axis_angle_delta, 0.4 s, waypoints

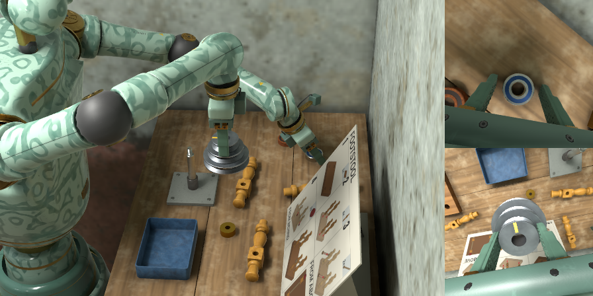R 514 -101 1074, -1 1 -100, 0 100 1, 56. L 709 248 776, 44 21 -88, 43 -90 0, 66. Base. Camera 659 -1313 1992, -10 79 -61, 100 8 -5

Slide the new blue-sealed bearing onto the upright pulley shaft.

right position: 0.0 0.0 0.2; rotation: 0.59 -0.80 0.04 0.1; gripper: 4.2
left position: 0.0 0.0 0.0; gripper: 3.3
base: 0.0 0.0 0.0
